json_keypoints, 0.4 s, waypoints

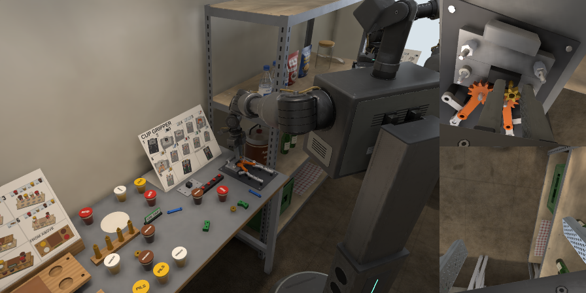R 399 -302 476, 0 0 -100, 63 78 0, 110. L 608 204 65, -14 -11 -98, 59 -81 0, 19. Base. Camera -587 713 983, 79 -27 -55, -33 -95 -1
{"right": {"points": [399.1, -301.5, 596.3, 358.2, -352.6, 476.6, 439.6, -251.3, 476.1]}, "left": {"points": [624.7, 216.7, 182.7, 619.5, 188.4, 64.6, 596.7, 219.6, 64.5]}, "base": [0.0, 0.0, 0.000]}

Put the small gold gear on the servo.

{"right": {"points": [399.1, -300.7, 596.5, 358.2, -351.9, 476.8, 439.7, -250.6, 476.3]}, "left": {"points": [622.4, 215.7, 178.3, 614.3, 191.1, 60.2, 597.0, 215.5, 60.0]}}
